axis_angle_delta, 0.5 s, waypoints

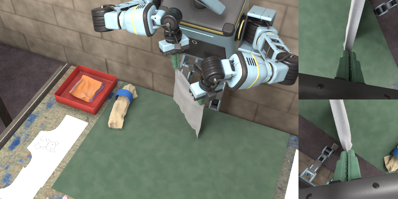R 383 3 1102, 13 17 -98, 76 -65 -1, 2. L 519 168 1101, -14 -16 -98, -77 64 1, 2. Base. Camera 1402 426 2158, -58 -31 -75, -44 90 -3

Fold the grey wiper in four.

right position: 1.3 -1.0 -2.8; rotation: -0.92 0.39 -0.05 0.5; gripper: 0.0
left position: 1.3 -1.1 -2.7; rotation: 0.99 -0.15 -0.05 0.5; gripper: 0.4
